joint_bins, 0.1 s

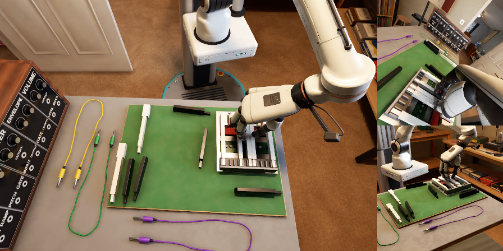R joints -10 32 83 -67 107 91, 630 -29 935, -4 -2 -100, -30 -95 3, 14, tips 21 47 177, 34 82 179, 9 84 178, -14 61 80, -31 59 72. Torso joints 455. Camera 894 -259 1545, -47 7 -88, 20 98 -3

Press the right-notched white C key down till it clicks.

128 128 128 128 128 128 38 129 128 128 128 128 128 128 128 128 128 128 130 128 127 130 128
